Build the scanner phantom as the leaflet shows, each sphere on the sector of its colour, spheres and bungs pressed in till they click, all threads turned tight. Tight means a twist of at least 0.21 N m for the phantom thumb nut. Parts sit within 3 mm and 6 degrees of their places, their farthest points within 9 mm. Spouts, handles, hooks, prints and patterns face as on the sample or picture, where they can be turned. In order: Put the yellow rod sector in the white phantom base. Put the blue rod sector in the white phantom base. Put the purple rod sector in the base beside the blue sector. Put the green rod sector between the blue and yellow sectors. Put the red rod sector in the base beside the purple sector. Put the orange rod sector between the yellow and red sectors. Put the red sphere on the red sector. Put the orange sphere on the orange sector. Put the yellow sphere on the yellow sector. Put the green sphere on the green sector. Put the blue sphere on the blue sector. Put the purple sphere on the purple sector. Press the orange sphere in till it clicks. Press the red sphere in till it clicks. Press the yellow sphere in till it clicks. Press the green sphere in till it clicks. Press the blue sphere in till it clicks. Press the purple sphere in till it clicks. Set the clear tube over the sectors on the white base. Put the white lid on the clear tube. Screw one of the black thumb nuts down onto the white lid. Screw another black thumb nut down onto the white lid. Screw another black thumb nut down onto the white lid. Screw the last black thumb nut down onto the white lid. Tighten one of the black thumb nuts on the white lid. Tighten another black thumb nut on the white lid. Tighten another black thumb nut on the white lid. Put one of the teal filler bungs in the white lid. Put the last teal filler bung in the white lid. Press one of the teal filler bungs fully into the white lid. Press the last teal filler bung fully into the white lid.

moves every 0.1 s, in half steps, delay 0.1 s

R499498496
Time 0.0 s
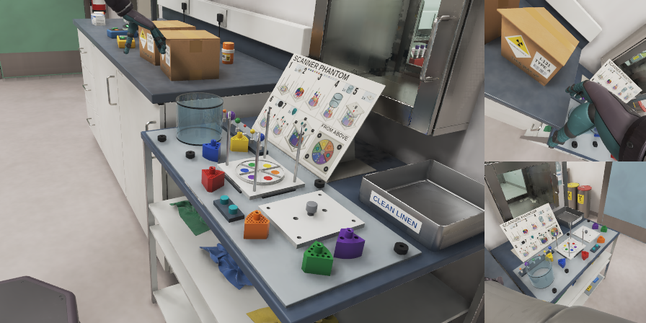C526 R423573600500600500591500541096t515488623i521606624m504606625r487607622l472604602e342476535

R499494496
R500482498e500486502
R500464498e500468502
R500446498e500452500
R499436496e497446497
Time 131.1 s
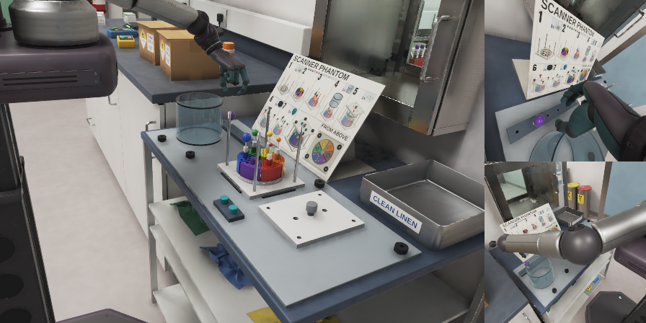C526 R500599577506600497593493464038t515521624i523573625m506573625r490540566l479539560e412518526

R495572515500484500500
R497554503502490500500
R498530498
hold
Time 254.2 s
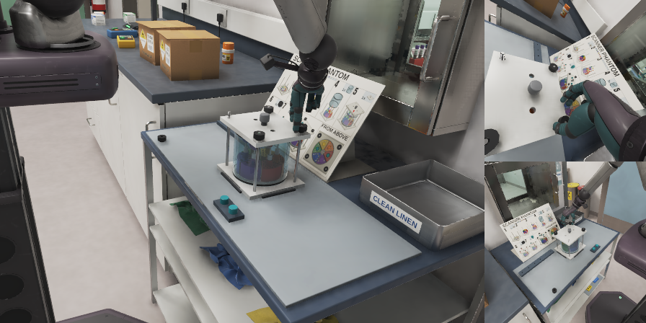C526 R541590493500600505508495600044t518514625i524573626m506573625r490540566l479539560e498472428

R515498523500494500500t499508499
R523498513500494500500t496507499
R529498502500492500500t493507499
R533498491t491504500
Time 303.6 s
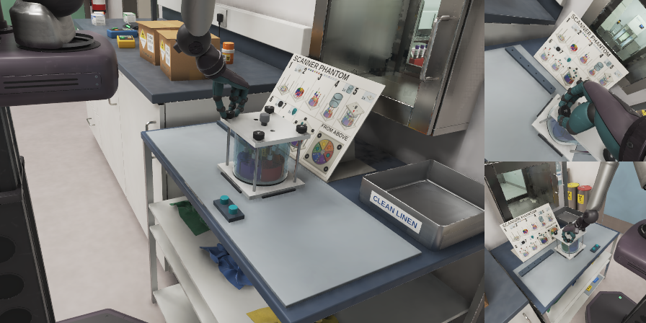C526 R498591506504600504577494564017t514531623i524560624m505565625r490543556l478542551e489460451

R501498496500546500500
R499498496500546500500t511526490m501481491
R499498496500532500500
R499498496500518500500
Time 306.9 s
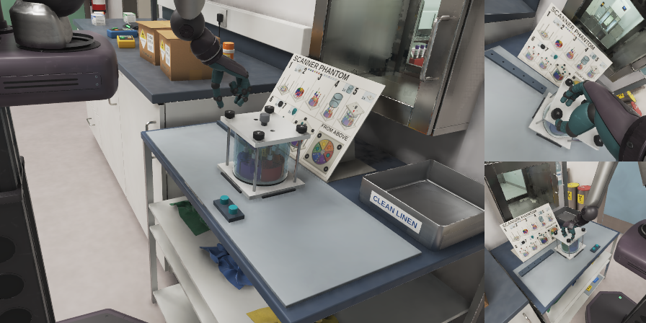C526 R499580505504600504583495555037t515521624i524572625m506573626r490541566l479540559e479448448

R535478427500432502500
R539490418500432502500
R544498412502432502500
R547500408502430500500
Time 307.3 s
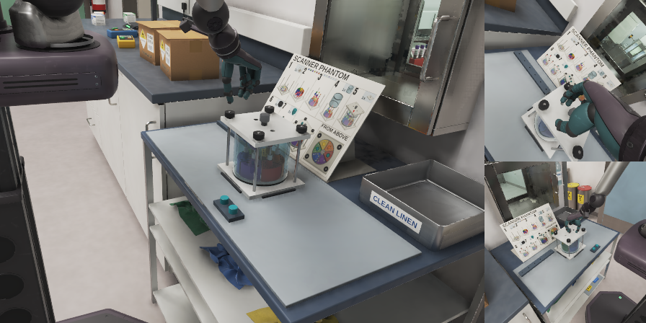C526 R505576493501600504554496584037t515521624i524572625m506573626r490541566l479540559e481453417

R550500405502428500500
R550504405502428498500
R545512416502428500500
R530530440502436500500
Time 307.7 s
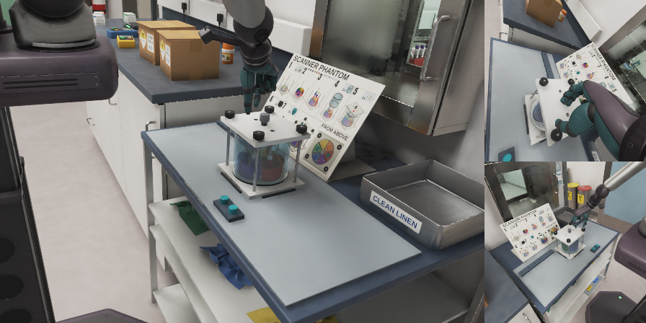C526 R514577477500600505512495599037t515521624i524572625m506573626r490541566l479540559e479478383

R515542468500446502500
R503544487500460500500
R500536498498474500500
R496520501498486500500
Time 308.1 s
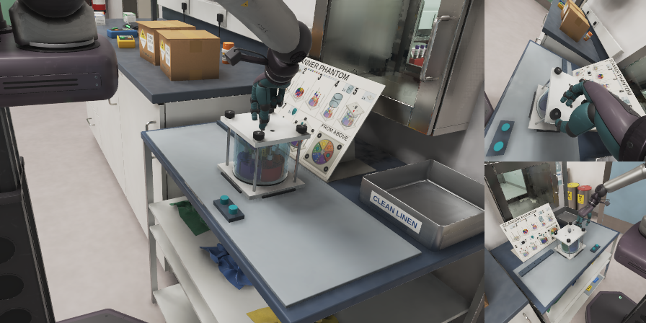C526 R518584471498600506480494598037t515521624i524572625m506573626r490541566l479540559e482493379

R496508501
hold
hold
hold
hold
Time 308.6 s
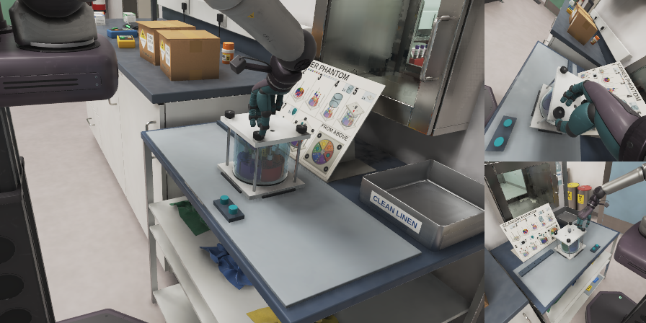C526 R517586471497600505477495597037t515521624i524572625m506573626r490541566l479540559e483494380

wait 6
R497498503
hold
hold
hold
R498510500
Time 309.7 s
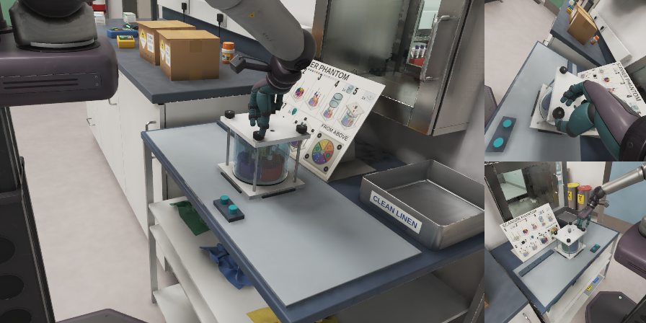C526 R517586471497600505477495597037t515521624i524572625m506573626r490541566l479540559e483493380

R498520500
R497528503
R497524503
R497516503
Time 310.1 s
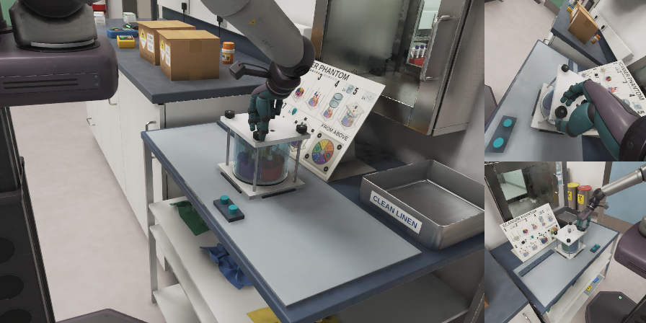C526 R517590472497600505477495597037t515521624i524572625m506573626r490541566l479540559e484496381

hold
hold
Rt500505500i500495500m500494500
hold
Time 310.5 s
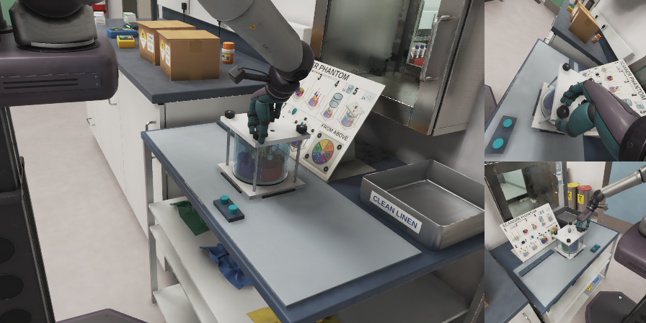C526 R517591472497600505477495597034t515522624i524571625m506571626r490541566l479540559e485497381

Ri500495500m500494500
Rt500504500i500495500m500494500
Rt500499500i500495500m500494500
Ri500494500m500494500
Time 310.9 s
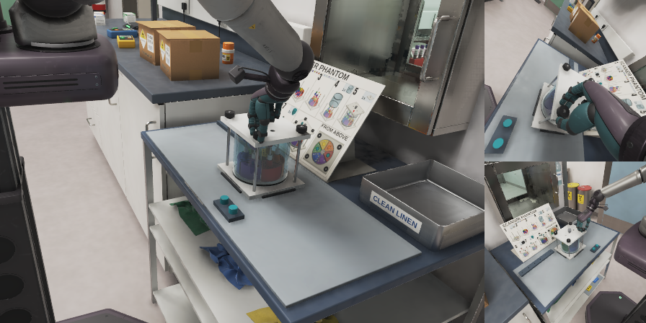C526 R517591472497600505477495597023t515526624i524564626m506564626r490541566l479540559e485497381

Ri500494500m500499499
Ri500494500
Rt500507499i499497499m500495498
Rt501516496i498493497m500490497r500500497l500500498
Rt502524493i498489495m499487495
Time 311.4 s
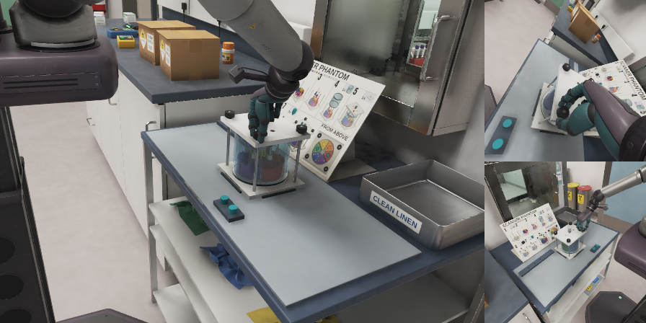C526 R517591472497600505476495597021t515526624i524560626m506562626r490541566l479540559e485497381

Rt502520494i498490496m499488495r500500497l501500497
Rr500500497
Rl501501498
Rt502521493i499490496m500487494r500500497l500500498
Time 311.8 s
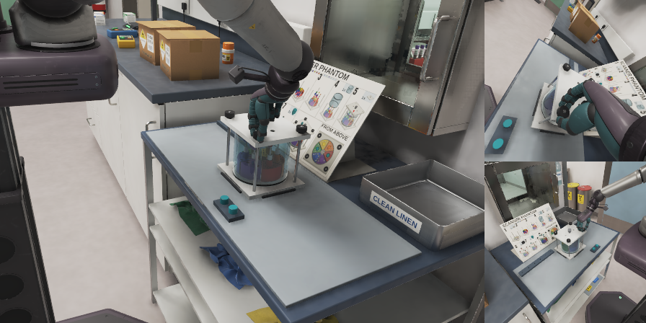C526 R517591472497600505476495597019t515527624i523560625m506562626r490541562l479540556e485497381

Rt502523492i499488495m499486493l500500498
Rt501521493i498489496m499487494r500501497l500500498
R498498498t501519495i498491497m499488495l500501498
Rr500501498l500501498
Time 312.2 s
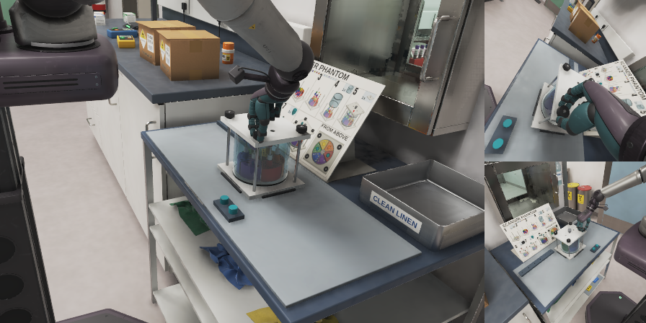C526 R517591472497600505476495597019t515527624i524560625m506562625r490541558l479540553e485497381

Rt501520494i498490497m500487495r500501498
Rt501523492i498488496m500486494l500501499
Rt502526491i498487495m499484493r500501499
Rt502527490i498486494m499483492
R498498498500516500500i498487495m499484492
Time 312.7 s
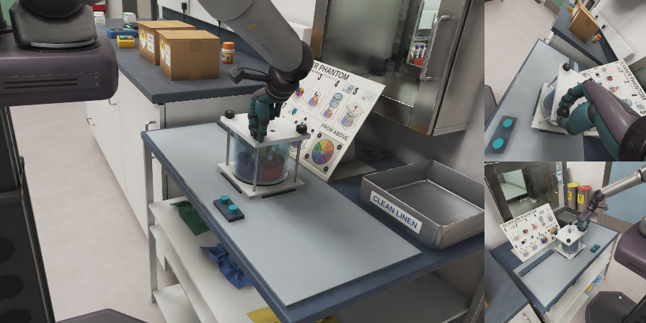C526 R517591472498600505476495597018t515528624i524560625m506562626r490542556l478542551e485497381

R498498498500538500500t501525491
R498498498500556500500t501522492i497490496m499486493
R498498498502562500500t503525491i497488495m500484492
R498498498502548500500t505527490i497487495m500483492
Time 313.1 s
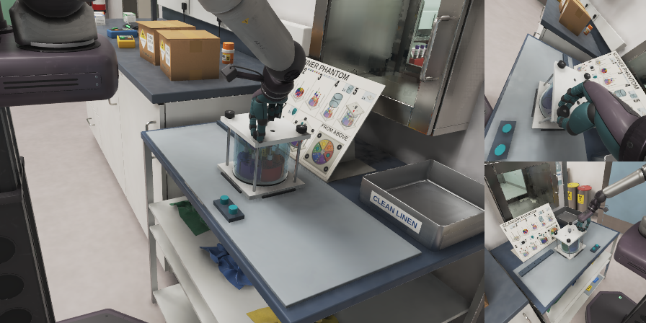C526 R517591472499600505499495600018t511528624i524560625m505562625r490543556l478542551e482490380

R498498498502528500500t508527490
Rt511527491
Rt512527490
R500498498500502500500
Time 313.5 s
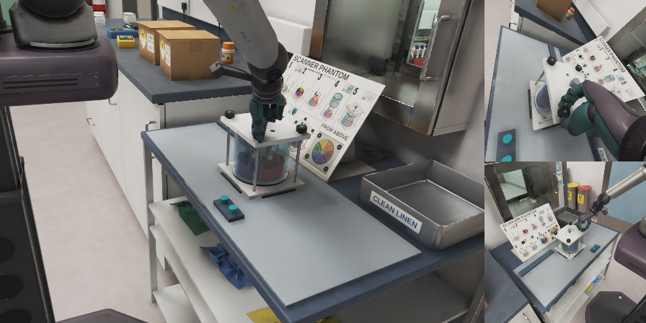C526 R517591472500600506515494599018t508528623i524559625m506562626r490543556l478542551e481486381

Rt514528490
R500498500500512500500
R498498500500524500500
R498498500500534500500t515528490m500482491
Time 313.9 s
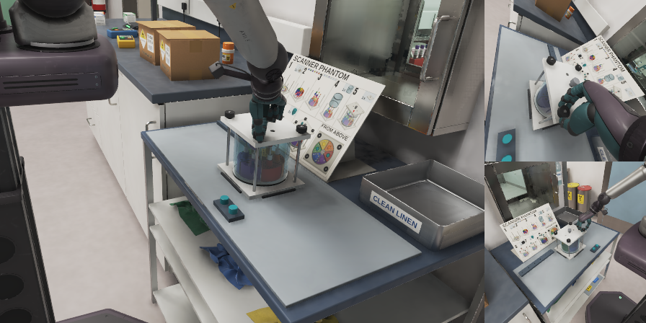C526 R517591472500600505519495598018t508528623i525559625m506562626r490543556l478542551e482484383

R496498501500538500500
R496498499500532500500t517528490
R496498499
hold
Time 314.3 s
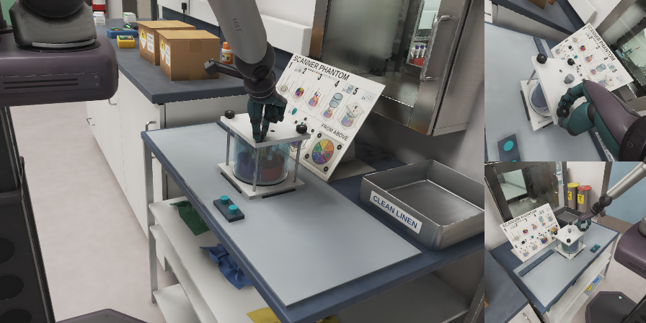C526 R517591472502600505538495592018t512528624i525560625m507561625r490543556l478542551e483476389

Ri496485494
hold
hold
R492498502500512502500
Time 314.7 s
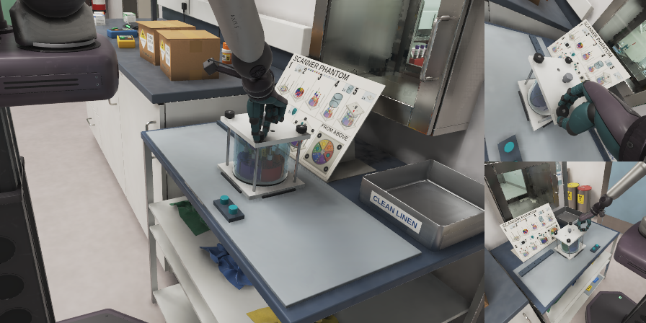C526 R517591472502600505539495592018t514528624i525560625m507561625r490543556l478542551e483475389

R492498502502528502500
R492498502502540500500t512528489
R492498502500546500500
R492498502500536500500
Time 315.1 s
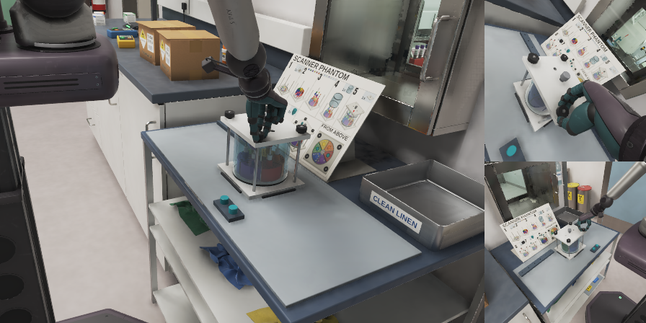C526 R517591472502600505554494584018t514528624i525560625m507561625r490543556l478542551e484468398

R494498501500522500500
hold
hold
hold
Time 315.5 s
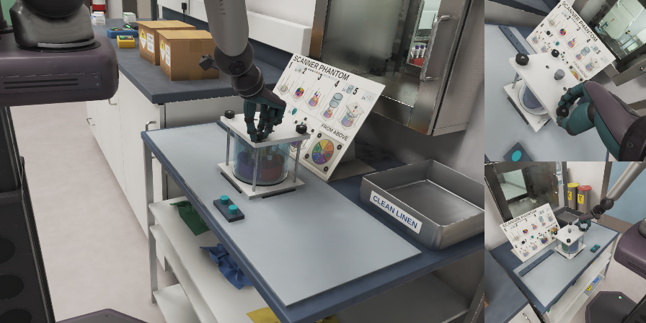C526 R517591472503600505565494576018t515528624i525560625m508561625r490543556l478542551e485466403

R493498504500516500500
R493498504500532500500
R493498504500542500500
R493498504500544500500
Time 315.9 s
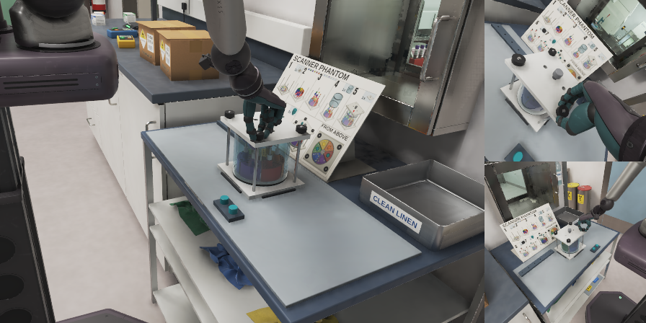C526 R517591472504600504573494568018t516528624i525560625m507561625r490543556l478542551e487463410

R493498504500530500500
hold
hold
R493498504500502502500
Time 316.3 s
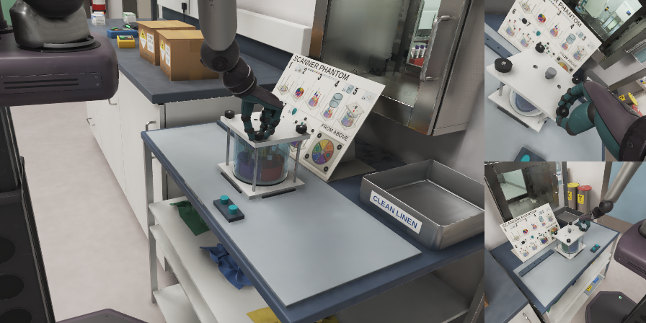C526 R517591472505600504583494555018t516528624i525560625m507561625r490543556l478542551e487461415

hold
hold
Rt508521493i497489496m498486493
Rt503507498i499496499m499495498
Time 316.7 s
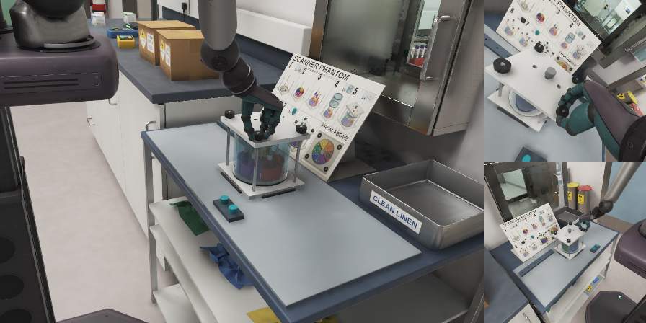C526 R517591472504600504584495555018t516528624i525560625m507561625r490543556l478542551e487461416

Rt500499500i500501500m500501500
Rt500497500i500503500m501503500
Rt500495500i500505500m501504500
Rt500491500i500512499m500510499r500500503l501498502
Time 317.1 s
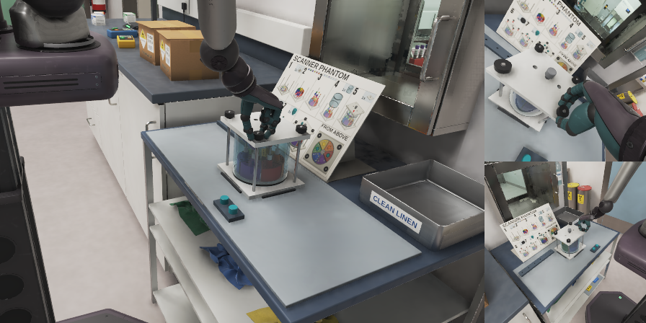C526 R517591472504600504584495554024t516525624i525563626m507565626r490543556l478542551e487461416

Rt499496501i499509500m500510499r500499504l500499503
Rm499506499r500498507l500498506
Rm499500500l500500504
Rt500501500r500500503
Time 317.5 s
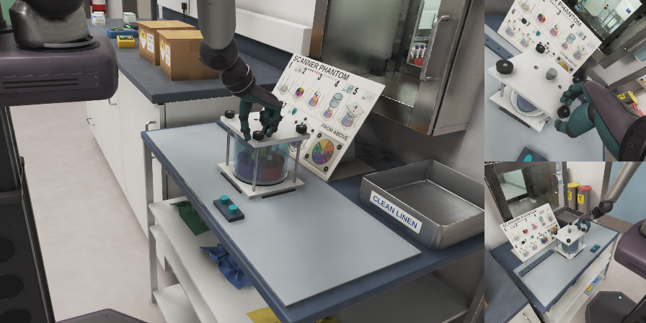C526 R517591472504600504584495555039t515520625i525573625m507574625r490541562l478540556e487461416

Ri499499500r500500502l501500502
Rr500500502l500500502
hold
Rl500499501
Rl501499501
R499498496
R499498494t500506500i500495500m500495500r500500501
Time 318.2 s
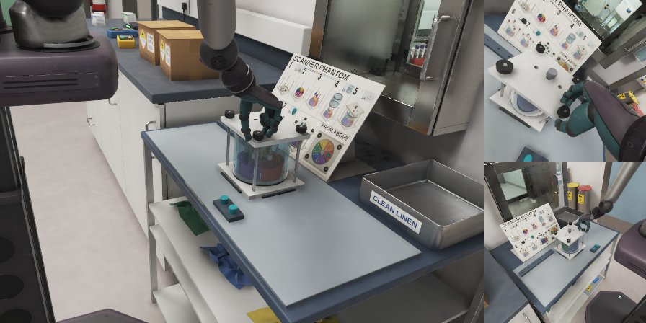C526 R517591472504600504584495555037t515521625i524572625m506573625r490541566l479539559e487461416

hold
Rt500505500i500494500m500495500
Rt500505500i500495500m500495500
Rt500505500i500494500m500495500
